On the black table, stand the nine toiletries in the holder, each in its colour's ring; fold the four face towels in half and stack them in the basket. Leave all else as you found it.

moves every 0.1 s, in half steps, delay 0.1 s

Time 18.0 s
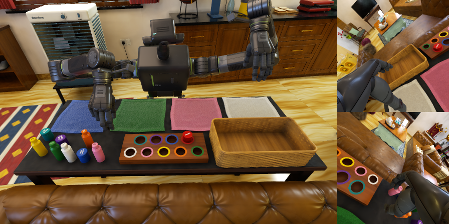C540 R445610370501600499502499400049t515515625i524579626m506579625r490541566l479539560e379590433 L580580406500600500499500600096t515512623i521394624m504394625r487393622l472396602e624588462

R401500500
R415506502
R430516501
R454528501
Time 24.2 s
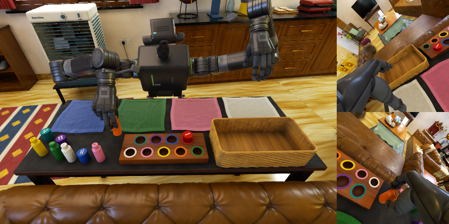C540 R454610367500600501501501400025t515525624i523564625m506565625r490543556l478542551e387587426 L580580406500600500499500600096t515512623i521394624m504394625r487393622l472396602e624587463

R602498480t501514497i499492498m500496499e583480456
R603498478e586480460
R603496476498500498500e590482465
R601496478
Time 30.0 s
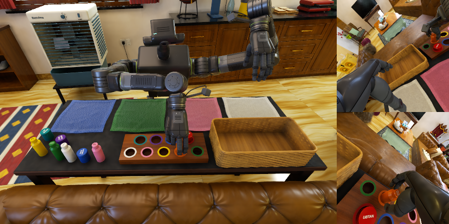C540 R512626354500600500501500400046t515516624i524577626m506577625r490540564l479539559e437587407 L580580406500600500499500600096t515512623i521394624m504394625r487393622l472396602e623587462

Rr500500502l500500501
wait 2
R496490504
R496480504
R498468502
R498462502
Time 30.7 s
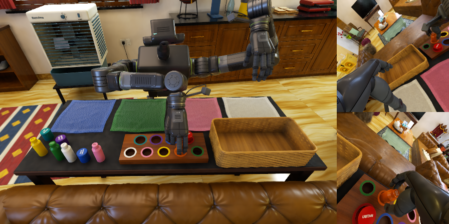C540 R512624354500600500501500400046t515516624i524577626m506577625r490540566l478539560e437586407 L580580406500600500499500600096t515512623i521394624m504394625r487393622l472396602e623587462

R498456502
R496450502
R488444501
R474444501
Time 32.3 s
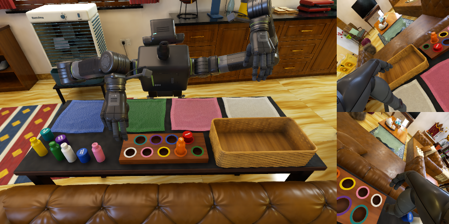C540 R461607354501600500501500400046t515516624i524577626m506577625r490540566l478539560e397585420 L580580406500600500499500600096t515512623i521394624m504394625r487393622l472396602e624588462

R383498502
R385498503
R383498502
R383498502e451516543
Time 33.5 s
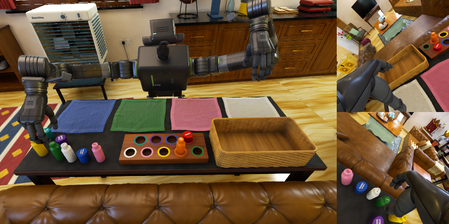C540 R397610354501600500501500400048t515515624i523578626m506578625r490540566l478539560e369597443 L580579406500600500499500600096t515512623i521394624m504394625r487393622l472396602e623588462

R496556502
R500550502
R500544502
R502538502
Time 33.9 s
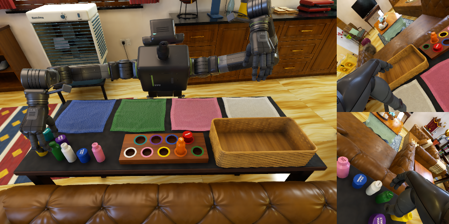C540 R394621354500600500501500400048t515515624i523578626m506578625r490540566l478539560e366602446 L580580406500600500499500600096t515512623i521394624m504394625r487393622l472396602e623588462

R500528502
R500522502
hold
R502502502
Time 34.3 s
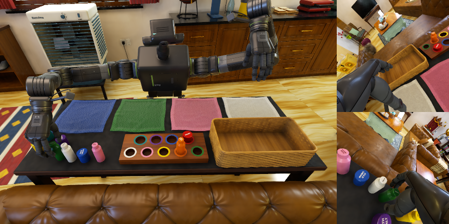C540 R394628354500600500500500400048t515515624i523578626m506578625r490540566l478539560e365605448 L580579406500600500499500600096t515512623i521394624m504394625r487393622l472396602e623588462

hold
hold
R500498502
hold
hold
R502498502
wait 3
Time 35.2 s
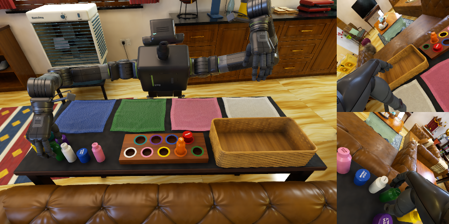C540 R395629354500600500500500400048t515515624i523578626m506578625r490540566l478539560e365605448 L580580406500600500499500600096t515512623i521394624m504394625r487393622l472396602e623588462

Rt500505500i500495500m500495500
hold
Rt500505500i500495500m500495500
Rt500505500i500494500m501495500
Rt500504500i500494500m501495500
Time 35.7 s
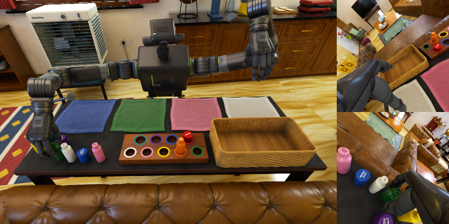C540 R395629354500600500500500400037t515520625i523573626m506573625r490540566l478539560e365605448 L580580406500600500499500600096t515512623i521394624m504394625r487393622l472396602e623588462

Rt500504500i500494500m500495500
Rt500505500i500494500m500495500
Rt500505500i500494500m500495500
Rt500502500i500498500m500499500
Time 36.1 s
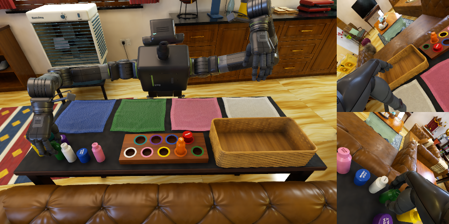C540 R395629354500600500500500400027t515524625i523566626m506567626r490540566l478539560e365605448 L580580406500600500499500600096t515512623i521394624m504394625r487393622l472396602e623588462

Rt501507498i500497499m500498499r500500499l501500499
Rt501513497i499494498m499496498r500500497l501500497
Rt502516496i499493497m499494497
Rt501514496r500500497l501500497
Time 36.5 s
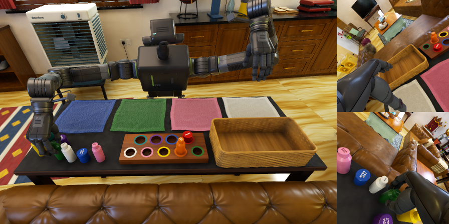C540 R395629354500600500500500400025t515526624i524565626m506567625r490540564l479539558e365605448 L580580406500600500499500600096t515512623i521394624m504394625r487393622l472396602e623588462

Rt501515496i499491498m500493498r500500497
Rl501500498
Rm500492498r500500497l500500498
hold
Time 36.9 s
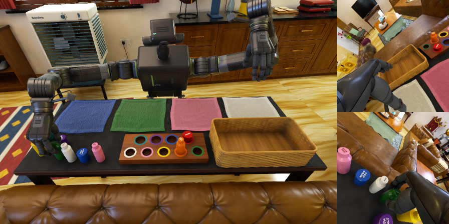C540 R395629354500600500500500400024t515526624i524565626m506566625r490540560l479539555e365605448 L580579406500600500499500600096t515512623i521394624m504394625r487393622l472396602e623588462

Rr500501497l500500498
R500490500
R500482500
R502472502r499501499l500501499
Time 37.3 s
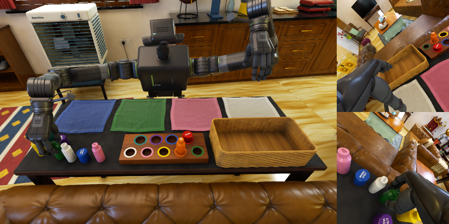C540 R395628354500600500500500400024t515526624i524565626m506566625r490540557l479539553e365605448 L580580406500600500499500600096t515512623i521394624m504394625r487393622l472396602e623588462

R502466502e507482491
R502458502
R500452502r500502499l500501499
R500446502
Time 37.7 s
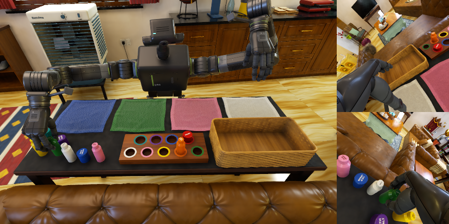C540 R395621354500600500501500400024t515526624i524565626m506566625r490541557l478540552e366602447 L580579406500600500499500600096t515512623i521394624m504394625r487393622l472396602e623587462

R500440502
R502432502
R504426502
R516422502
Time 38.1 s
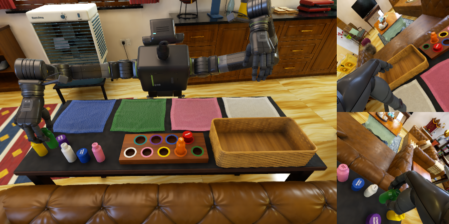C540 R395610354500600500501500400024t515526624i524565626m506566625r490543556l478541551e368598444 L580580406500600500499500600096t515512623i521394624m504394625r487393622l472396602e624588462

R532428501
R562448502
R584472502e529472473
R600488502
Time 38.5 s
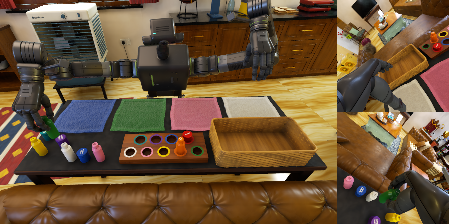C540 R403598354501600500501500400024t515526624i524565626m506566625r490543556l478541551e373592439 L580579406500600500499500600096t515512623i521394624m504394625r487393622l472396602e624588462

R608496501
R610498501
R608498501
R608498503500500500500
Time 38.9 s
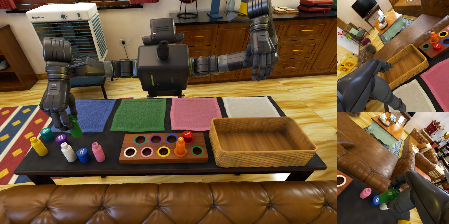C540 R425597354500600500501500400024t515526624i524565626m506566625r490543556l478541551e379588433 L580580406500600500499500600096t515512623i521394624m504394625r487393622l472396602e624588462

R606498503
R606498503
R606498501e562474464
R606498501
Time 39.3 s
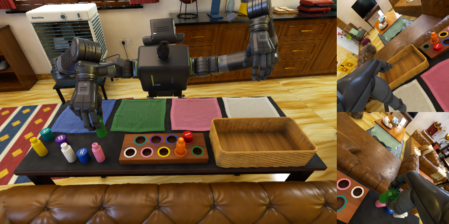C540 R446597354500600500500500400024t515526624i524564626m506566625r490543556l478541551e389584425 L580580406500600500499500600096t515512623i521394624m504394625r487393622l472396602e624588462

R606496503
R608496503
R606496503
R606498503
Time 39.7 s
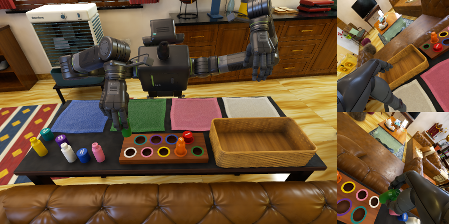C540 R468597354500600500500500400024t515526624i524564626m506566625r490543556l478541551e403579419 L580580406500600500499500600096t515512623i521394624m504394625r487393622l472396602e623588462

R606498503
R606498501
R606496501
R606496501
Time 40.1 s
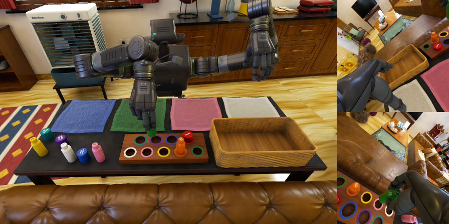C540 R490597354500600501500501400024t515526624i524564626m506566625r490543556l478541551e420576414 L580580406500600500499500600096t515512623i521394624m504394625r487393622l472396602e623588462

R606498503
R602498502
R598498502
R592500503
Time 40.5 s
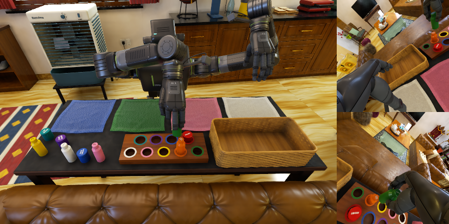C540 R511597354500600501500501400024t515526624i524564626m506566625r490543556l478541551e440574413 L580580406500600500499500600096t515512623i521394624m504394625r487393622l472396602e623588462

R582508504
R564526502
R542544502
R518556500
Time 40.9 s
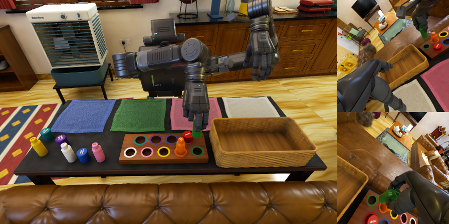C540 R527601354500600501501501400024t515526624i524564626m506566625r490543556l478541551e458575415 L581580406500600500499500600096t515512623i521394624m504394625r487393622l472396602e623587462

R504556502
R498552502t502515497i498491497l500501500
R498546504
R498540502
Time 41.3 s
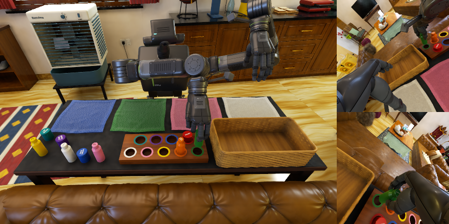C540 R528612354500600500500500400024t515526625i524564626m506566625r490543556l478542551e457580412 L580580406500600500499500600096t515512623i521394624m504394625r487393622l472396602e623587462

R498532504
R498526502
R498518502
R498510502
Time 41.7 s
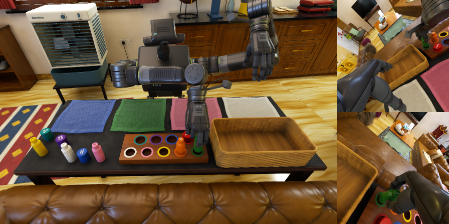C540 R528619354500600500500500400024t515525625i523564625m506565625r490543556l478542551e455584410 L580580406500600500499500600096t515512623i521394624m504394625r487393622l472396602e623587462

hold
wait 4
R496496502
hold
hold
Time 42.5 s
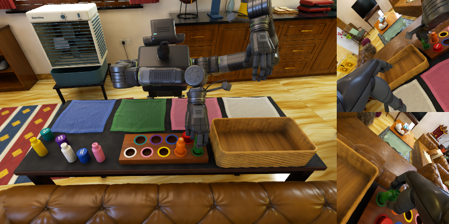C540 R528620354500600500500500400024t515525625i523564625m506565625r490543556l478542551e455584410 L580580406500600500499500600096t515512623i521394624m504394625r487393622l472396602e623587462

R498496504
Rt501516496
hold
R498498502
R498502502
R498506504
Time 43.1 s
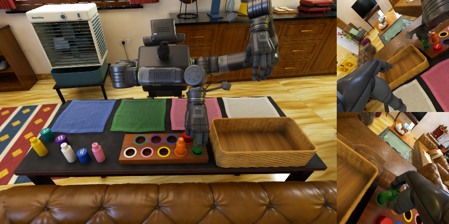C540 R528620354500600500500500400024t515525625i523564625m506565625r490543556l478542551e455584410 L580580406500600500499500600096t515512623i521394624m504394625r487393622l472396602e623587462

R498508504
R498508504
R498508502
R498506502
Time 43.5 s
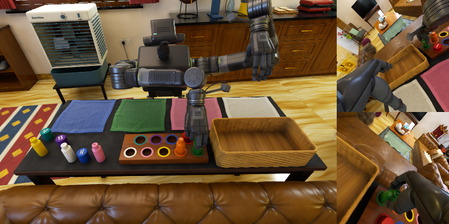C540 R528622354500600500500500400024t515525625i523564625m506565625r490543556l478542551e454585410 L580580406500600500499500600096t515512623i521394624m504394625r487393622l472396602e623587462

R498506502
R498508502
R498508502
R498508502
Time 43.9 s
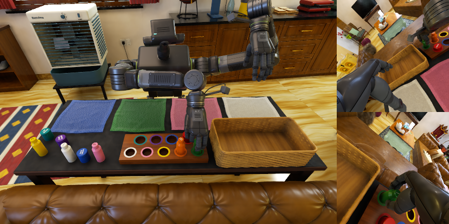C540 R528624354500600500500500400024t515525625i523564625m506565625r490543556l478542551e454586409 L580580406500600500499500600096t515512623i521394624m504394625r487393622l472396602e623587462

R498506504
R498508504t500516496
R498506502
R498506502
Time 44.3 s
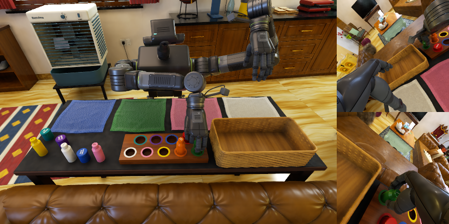C540 R528626354500600500501500400024t515526625i523564625m506565625r490543556l478542551e453587409 L580580406500600500499500600096t515512623i521394624m504394625r487393622l472396602e623587462

R498496502
R498496502
hold
hold
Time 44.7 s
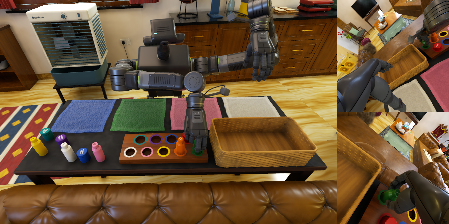C540 R528626354500600501500501400024t514526625i523564625m506565625r490543556l478542551e453587409 L580580406500600501499499600096t515512623i521394624m504394625r487393622l472396602e623588462

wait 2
R498498502t501509498i499495499m500496499
Rt500502500i500499500m500499500
Rt500499500i500501500m500501500
Rt500499500i500501500m500501500
Rt500498500i500502500m500502500
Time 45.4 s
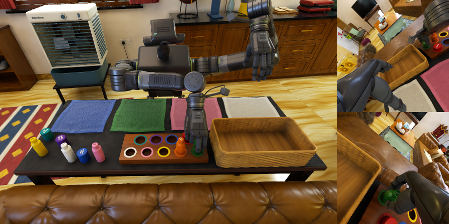C540 R528626354500600500500500400028t514524625i523565626m506567626r490543556l478542551e453587409 L580580406500600500499500600096t515512623i521394624m504394625r487393622l472396602e623587462

Rt500498500i500503500m500503500
Rt500494499i500508499m500507499r500499502l501499502
Rt501492500i500511500m500509500r500499504l500499503
Rt501494500r500497505l501498505
Rt501498500i500504500r500499506l500499503
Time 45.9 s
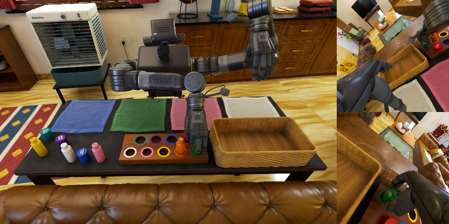C540 R528626354500600500500500400041t514518624i523574625m506574625r490542558l478541553e453587409 L580580406500600500499500600096t515512623i521394624m504394625r487393622l472396602e623587462

Rr500500504l500500503
Rr500501503l500500502
Rr500500502
Rl501500501
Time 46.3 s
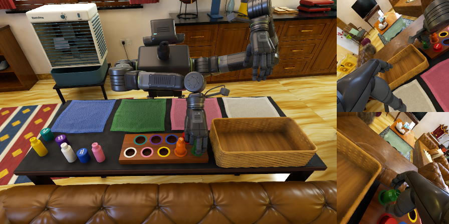C540 R528626354500600500500500400047t515516624i523578625m506577626r490541564l478540558e453587409 L580580406500600500499500600096t515512623i521394624m504394625r487393622l472396602e623587462

Rr500499501l501500501
hold
Rr500500501l500499501
hold
R498490502
R498482502
R498474502
R500468504
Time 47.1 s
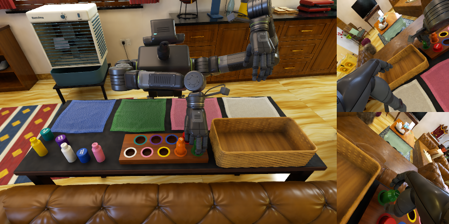C540 R528625354500600500500500400047t515516624i523578625m506577626r490540566l478539559e454586409 L580580406500600500499500600096t515512623i521394624m504394625r487393622l472396602e623587462

R500460502
R498452502
R492448503
R483442504
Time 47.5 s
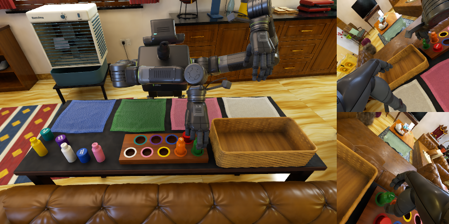C540 R528618354500600500500500400047t515516624i523578625m506577626r490540566l478539559e455583411 L580580406500600500499500600096t515512623i521394624m504394625r487393622l472396602e623587462

R467450507
R447462511
R428478515
R416490516
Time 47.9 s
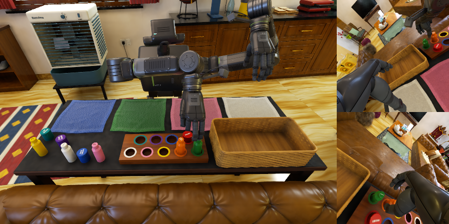C540 R522608355500600500500500400047t515516624i523578625m506577626r490540566l478539559e450578412 L580580406500600500499500600096t515512623i521394624m504394625r487393622l472396602e623587462

R408496517
R400498518m500501500
R396496518500502500500
R392498519500504500500t500499500i500501500
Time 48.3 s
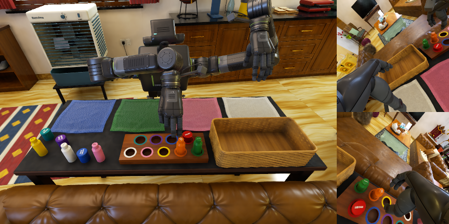C540 R505607358500600500500500400047t515516624i523578625m506578626r490540566l478539559e431578411 L580580406500600500499500600096t515512623i521394624m504394625r487393622l472396602e623588462

R387498521500508502500
R387498521502510502500i500501500m500501500
R388496519502512500500t500499500
R386496519500514500500t500499500i500501500
